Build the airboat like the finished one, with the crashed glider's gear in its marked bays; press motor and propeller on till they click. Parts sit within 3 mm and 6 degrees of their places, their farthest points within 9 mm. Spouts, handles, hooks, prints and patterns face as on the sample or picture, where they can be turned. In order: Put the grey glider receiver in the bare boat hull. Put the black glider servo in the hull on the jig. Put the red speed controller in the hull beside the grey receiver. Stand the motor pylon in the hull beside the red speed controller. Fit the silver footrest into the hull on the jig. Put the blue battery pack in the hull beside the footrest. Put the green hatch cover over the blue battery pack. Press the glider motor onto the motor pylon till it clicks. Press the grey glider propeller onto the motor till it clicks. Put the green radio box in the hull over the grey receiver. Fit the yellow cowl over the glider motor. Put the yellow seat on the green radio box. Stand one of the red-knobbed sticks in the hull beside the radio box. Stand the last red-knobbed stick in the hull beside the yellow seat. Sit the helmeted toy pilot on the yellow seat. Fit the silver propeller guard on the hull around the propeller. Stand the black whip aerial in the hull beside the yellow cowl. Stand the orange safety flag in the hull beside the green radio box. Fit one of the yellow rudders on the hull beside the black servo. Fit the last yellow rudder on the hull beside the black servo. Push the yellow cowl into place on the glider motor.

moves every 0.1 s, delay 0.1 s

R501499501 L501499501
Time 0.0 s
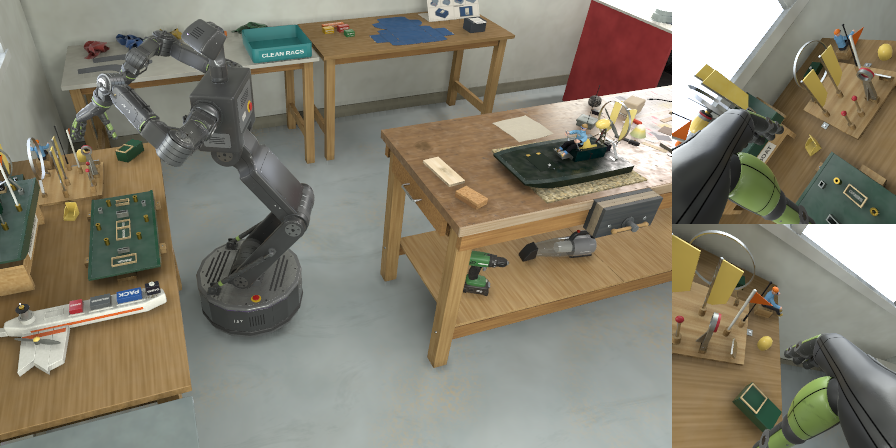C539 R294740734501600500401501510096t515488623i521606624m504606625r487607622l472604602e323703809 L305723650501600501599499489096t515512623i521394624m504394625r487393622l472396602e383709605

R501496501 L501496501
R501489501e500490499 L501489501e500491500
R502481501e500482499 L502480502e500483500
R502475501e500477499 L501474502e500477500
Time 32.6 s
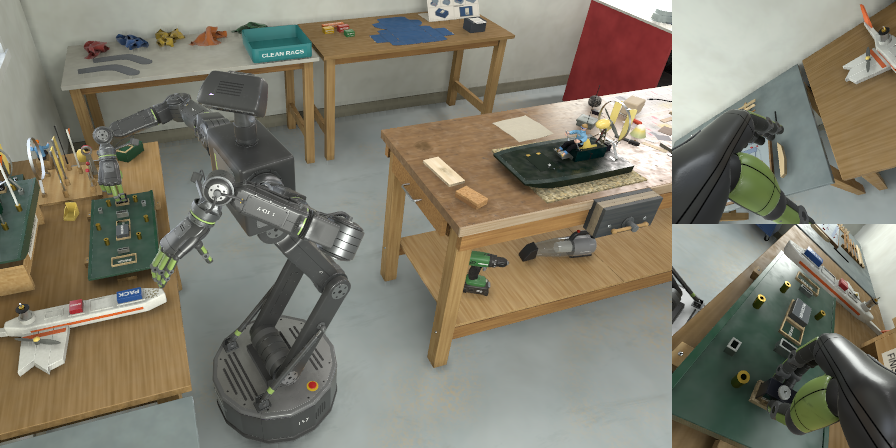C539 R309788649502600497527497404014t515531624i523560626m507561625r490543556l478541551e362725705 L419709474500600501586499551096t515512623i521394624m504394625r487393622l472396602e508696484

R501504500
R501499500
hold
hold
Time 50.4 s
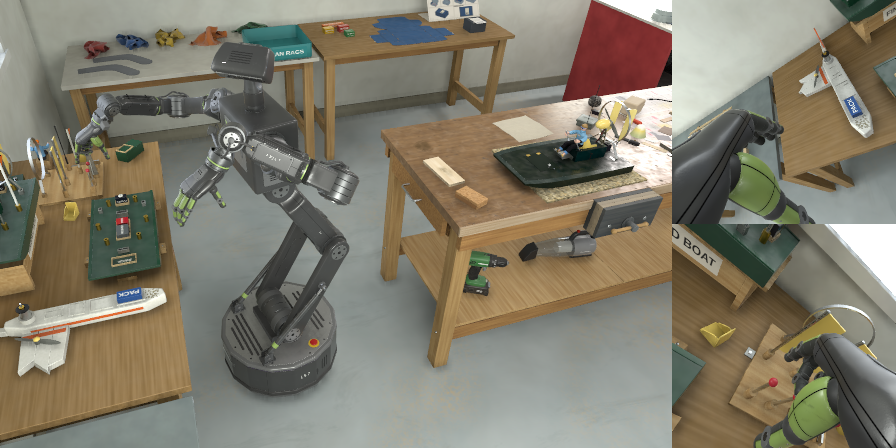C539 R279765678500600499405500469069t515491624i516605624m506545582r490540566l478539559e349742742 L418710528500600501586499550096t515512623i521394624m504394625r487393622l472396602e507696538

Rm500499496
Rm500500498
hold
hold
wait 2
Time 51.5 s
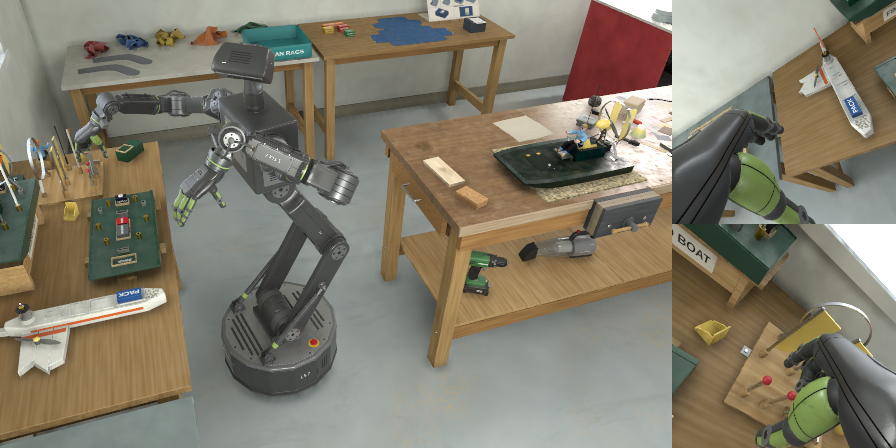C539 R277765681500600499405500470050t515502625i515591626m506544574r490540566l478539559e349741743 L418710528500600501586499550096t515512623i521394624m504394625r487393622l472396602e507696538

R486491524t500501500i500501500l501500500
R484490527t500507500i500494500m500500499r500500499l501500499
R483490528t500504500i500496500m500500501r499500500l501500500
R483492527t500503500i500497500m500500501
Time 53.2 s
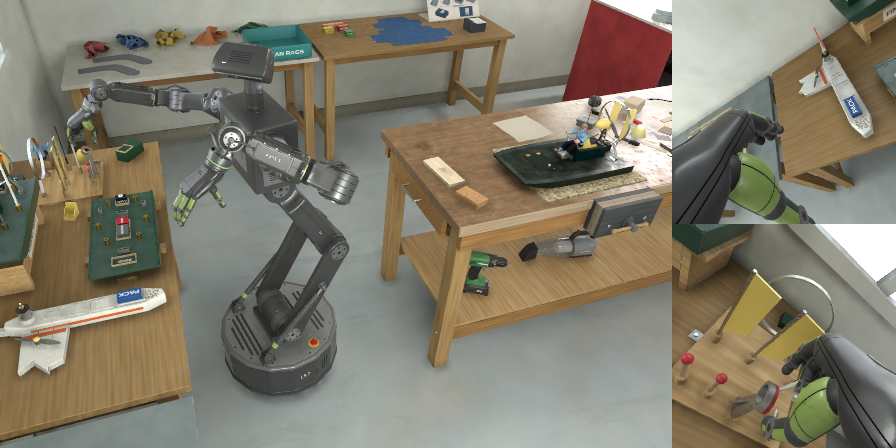C539 R261763704500600497405499469035t515512624i515581626m506544574r490540566l478539560e350737745 L418710528500600501586499550096t515512623i521394624m504394625r487393622l472396602e507696538

R500514498
R500513498t500506500i500495500
R501511499
R501508500i500495500
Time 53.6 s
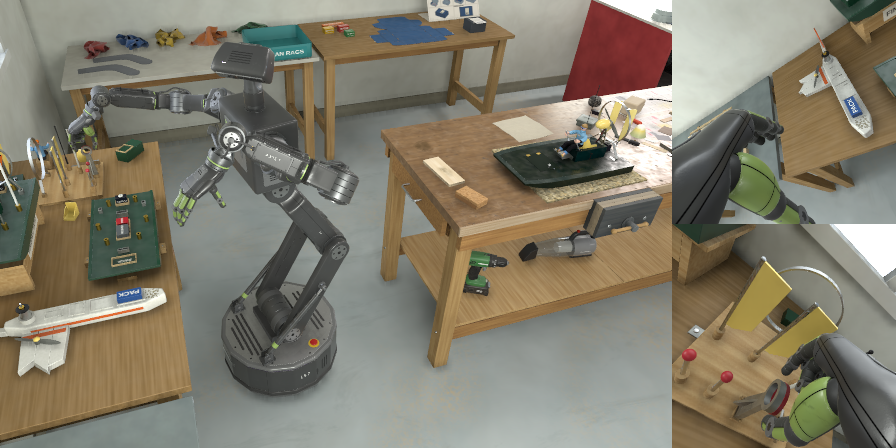C539 R261770703499600498405499470031t515515624i515578626m506544574r490540566l478539560e350739745 L418710528500600501586499550096t515512623i521394624m504394625r487393622l472396602e507696538

Rt500504500i500495500
Rt500504500i500495500
R501499500t500504500i500495500
Rt500504500i500494500
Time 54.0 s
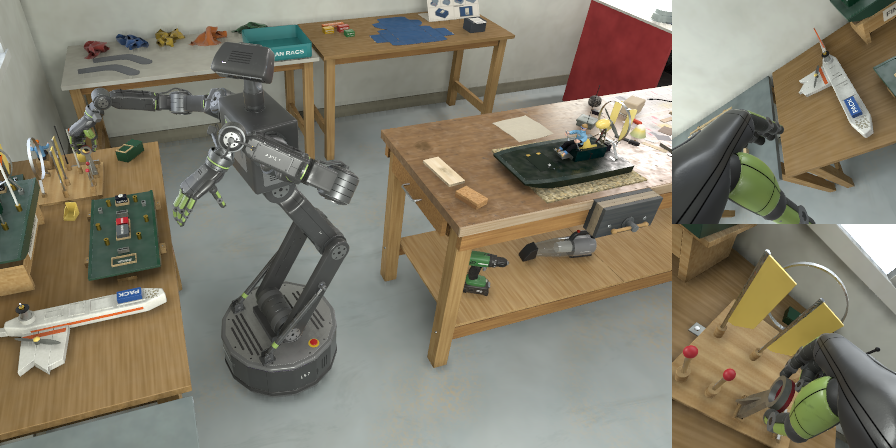C539 R261771703499600498405499470023t515520625i515573626m506544574r490540566l478539560e351740745 L418710528500600501586499550096t515512623i521394624m504394625r487393622l472396602e507696538

Rt500505499i500494499r500500499l501500499
Rt501516496i502484496m500500497r500500497l501500497
Rt502526492i503475491
Rt503528492i504473491m500500497r500500497l501500497
Rt503529491i504472490m500500497r500500497l501500497
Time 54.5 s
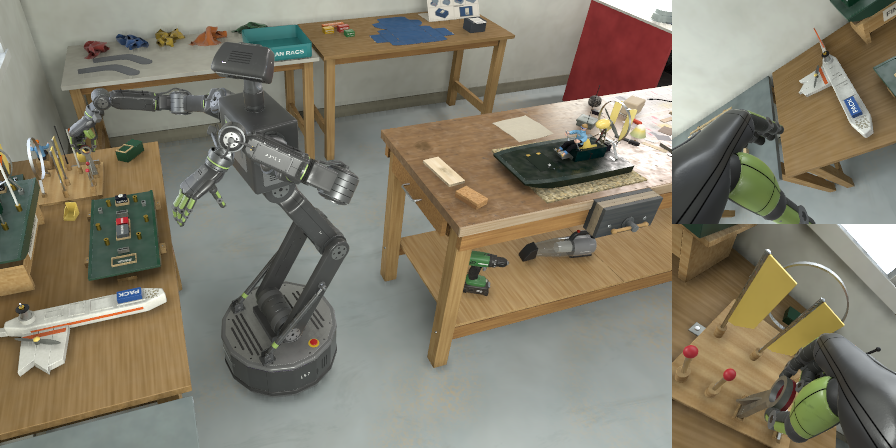C539 R261772703499600498405499470019t515522624i515569625m506544572r490540564l479539557e351740745 L418710528500600501586499550096t515512623i521394624m504394625r487393622l472396602e507696538

Ri504473491m500500497r500500497
R501497500m500500497r500500497l500500498
Rm500500497r500500497l500500498
hold
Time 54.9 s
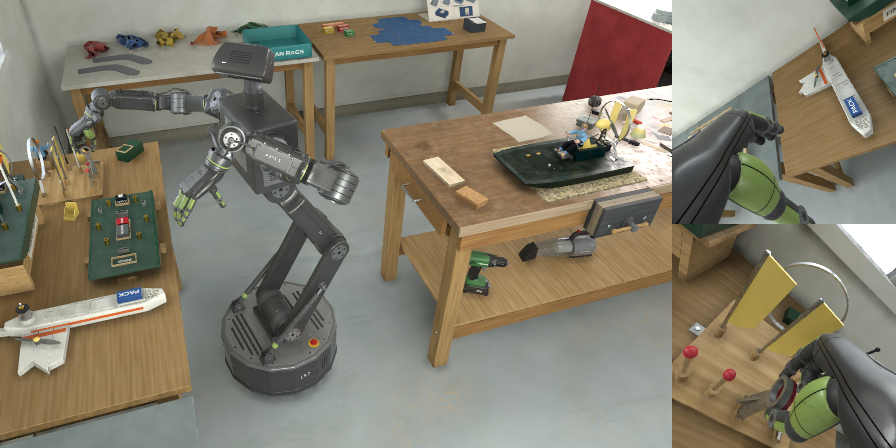C539 R261771703499600498405499470019t515523624i516570625m506544568r490540560l479539554e351740745 L418710528500600501586499550096t515512623i521394624m504394625r487393622l472396602e507696538

Rm500500497r500501498l500501498
hold
Rm500500497r500501498
R501494500
R501487501m500501498r499501499l500501499
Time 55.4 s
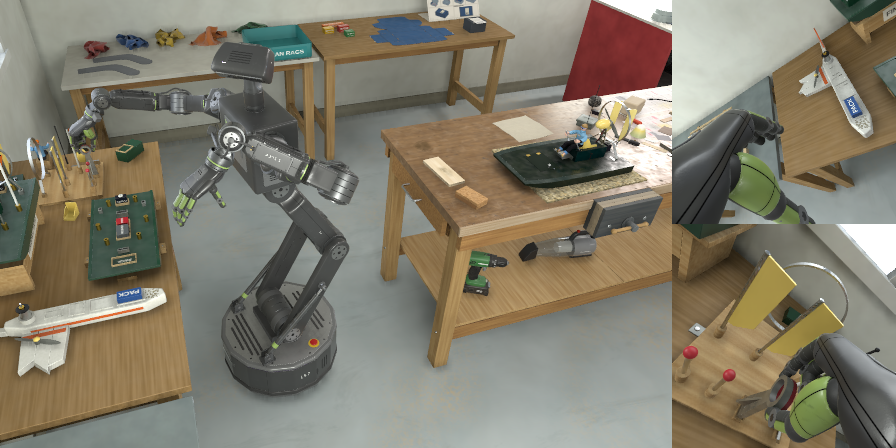C539 R261771703499600498405499470019t515523624i516570625m506544564r490541557l479540552e351740745 L418710528500600501586499550096t515512623i521394624m504394625r487393622l472396602e507696538

R504480499
R510476496
R520475489r500502499e504489509
R532476480e507486513
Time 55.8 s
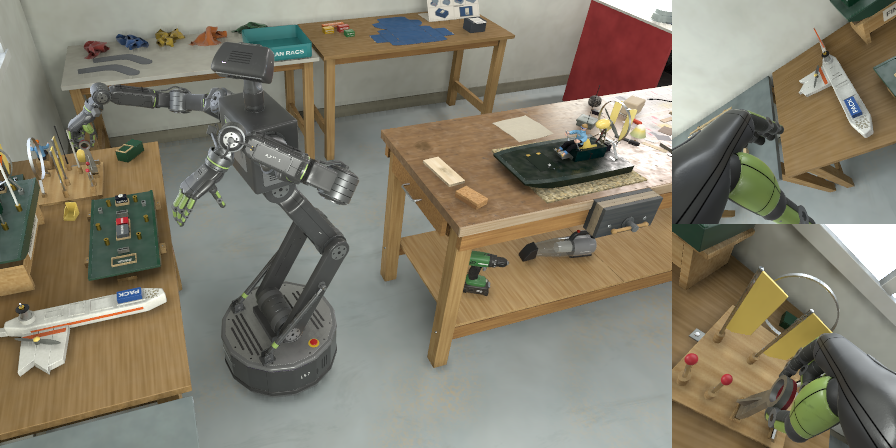C539 R263764702499600498405499470019t515523624i516570625m506545562r490541556l478541551e350738746 L418710528500600501586499550096t515512623i521394624m504394625r487393622l472396602e507696538

R541479471e507490511
R544482464e503495505
R543485458
R541487455
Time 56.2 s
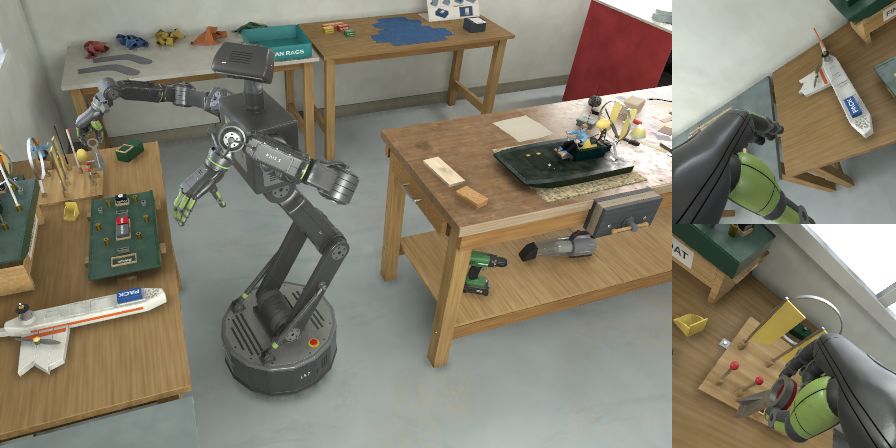C539 R278756691499600499405499470019t515523624i516570625m506545562r490543556l478541551e353733750 L418709528500600501586499550096t515512623i521394624m504394625r487393622l472396602e507696538

R537490452
R535491450
R533493449
R531495448
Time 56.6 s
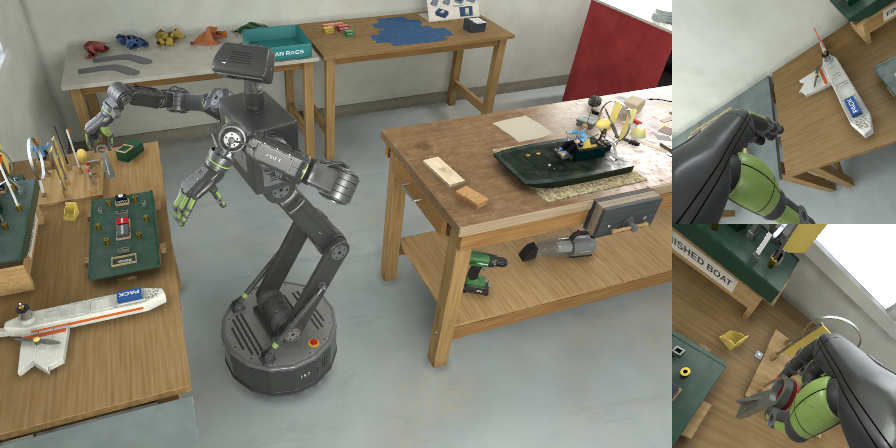C539 R294751671499600499405499469019t515523624i516570625m506545562r490543556l478541551e347738742 L418710528500600501586499550096t515512623i521394624m504394625r487393622l472396602e507695538

R529497447500500499500e477508453
R528499446e478495457
R526503448e481484464
R523507453e485487466
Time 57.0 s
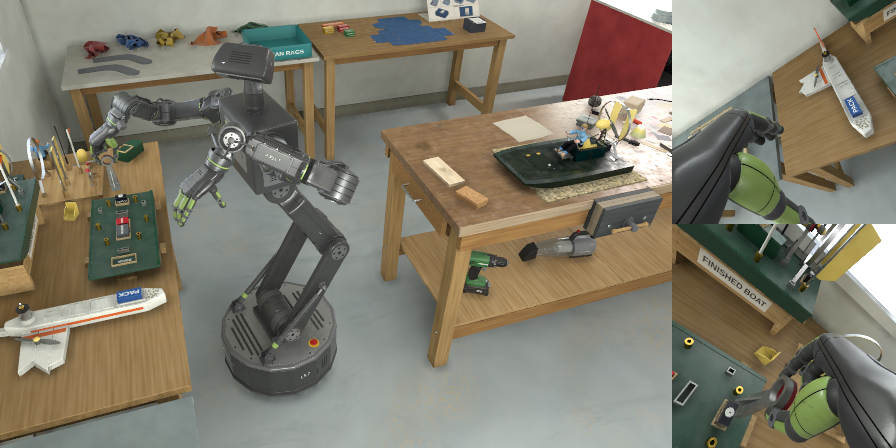C539 R308751645500600499405500469019t515523624i516570625m506545562r490543556l478541551e335738719 L418710528500600501586499550096t515512623i521394624m504394625r487393622l472396602e507696538

R518511464e491498470
R511514476
R506511488
R503505497
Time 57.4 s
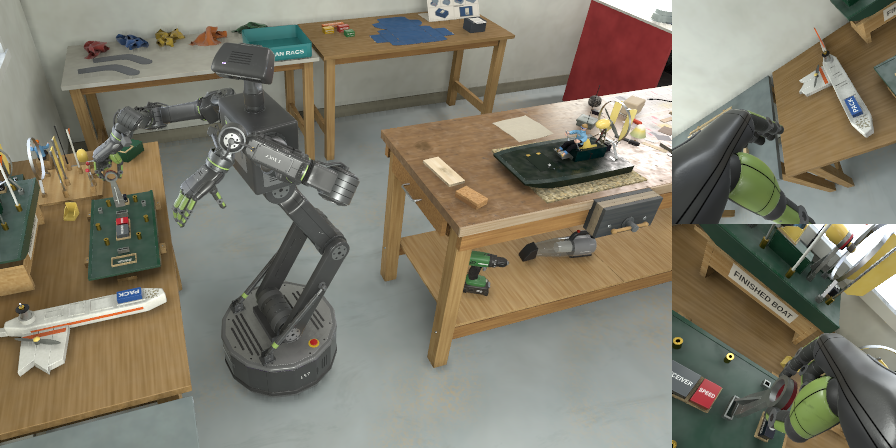C539 R315755632500600500405500470019t515523624i516570625m506545562r490543556l478541551e333738710 L418710528500600501586499550096t515512623i521394624m504394625r487393622l472396602e507696538

hold
R500499502
hold
hold
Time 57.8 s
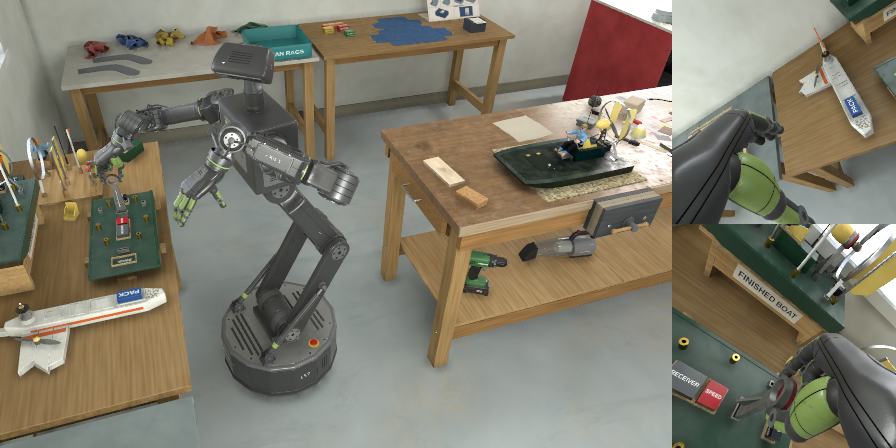C539 R315757630500600499405500469019t515523624i516570625m506545562r490543556l478541551e333739709 L418710528500600501586499550096t515512623i521394624m504394625r487393622l472396602e507696538

hold
R499500502
R499500503
hold
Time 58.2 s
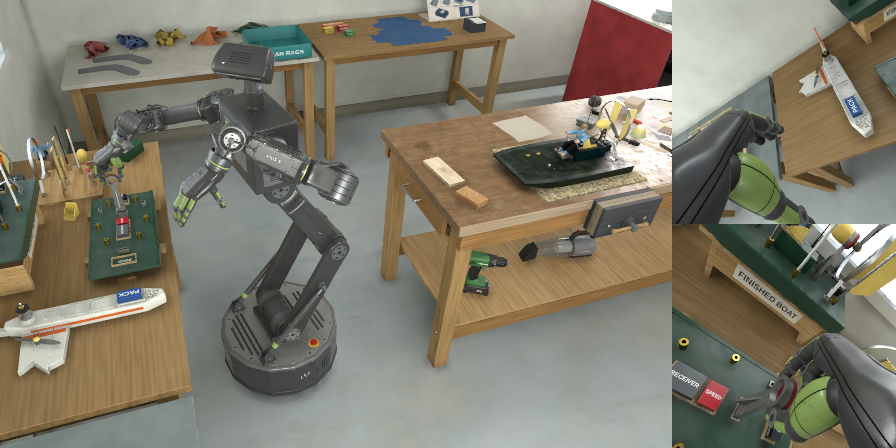C539 R315757630500600499405500469019t515523624i516570625m506545562r490543556l478541551e333739709 L418710528500600501586499550096t515512623i521394624m504394625r487393622l472396602e507696538

hold
hold
R501500501
R502501501500500501500
R502501501
